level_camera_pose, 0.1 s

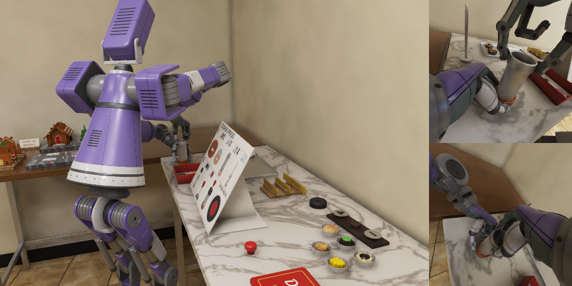R -184 443 1689, 0 100 0, 54 0 84, 47, tips 16 14 125, 24 76 125, 6 77 125, -10 40 66. L -185 544 1697, 9 65 -76, -99 0 -12, 32, tips 15 -15 124, 15 -79 126, 6 -45 63, -10 -43 56. Base. Camera 559, -1 26 96, 100 4 0
R454611672500600500554500584047t500500500i500500500m500500500r500500500 L454636674509565424401500488032t500500500i500500500m500500500r500500500 B500500500

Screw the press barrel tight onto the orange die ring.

R454611673500600500569500572029t501522496i499491499m500492498r500500498 L454636674509565424401500488016t501480497i502519497
